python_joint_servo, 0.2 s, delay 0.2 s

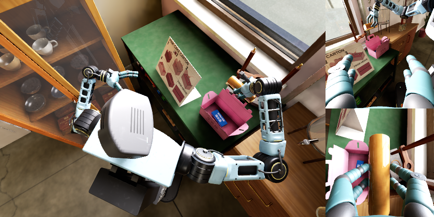R joints 40 67 -18 107 76 -87 55, 527 -350 341, 46 18 -87, 80 -52 32, 41, tips 19 -29 131, 19 28 130, -19 29 131, -19 -31 130. L joints -8 39 28 128 -64 88 -146, 357 203 364, 16 -93 -32, -99 -13 -11, 112, tips 19 66 131, 19 -66 131, -19 -66 131, -19 66 131. Torso joints 866. Base. Camera -10 -177 1065, 37 22 -90, 36 -93 -8
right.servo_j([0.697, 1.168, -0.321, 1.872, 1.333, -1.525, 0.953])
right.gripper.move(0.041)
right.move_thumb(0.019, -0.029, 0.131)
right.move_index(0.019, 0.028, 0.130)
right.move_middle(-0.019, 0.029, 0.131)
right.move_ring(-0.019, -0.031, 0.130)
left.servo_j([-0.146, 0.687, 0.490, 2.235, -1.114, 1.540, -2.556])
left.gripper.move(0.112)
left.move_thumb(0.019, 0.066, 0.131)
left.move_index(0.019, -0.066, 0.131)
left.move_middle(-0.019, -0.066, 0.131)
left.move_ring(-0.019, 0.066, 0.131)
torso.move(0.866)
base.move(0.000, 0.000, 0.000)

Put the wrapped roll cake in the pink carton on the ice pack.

right.servo_j([0.463, 1.254, -0.279, 1.977, 1.316, -1.342, 1.003])
right.gripper.move(0.026)
right.move_thumb(0.019, -0.025, 0.129)
right.move_index(0.019, 0.023, 0.129)
right.move_middle(-0.019, 0.024, 0.130)
right.move_ring(-0.019, -0.026, 0.129)
left.servo_j([-0.096, 0.664, 0.293, 2.282, -1.223, 1.449, -2.602])
left.gripper.move(0.077)
left.move_thumb(0.019, 0.045, 0.131)
left.move_index(0.019, -0.046, 0.131)
left.move_middle(-0.019, -0.046, 0.131)
left.move_ring(-0.019, 0.046, 0.131)
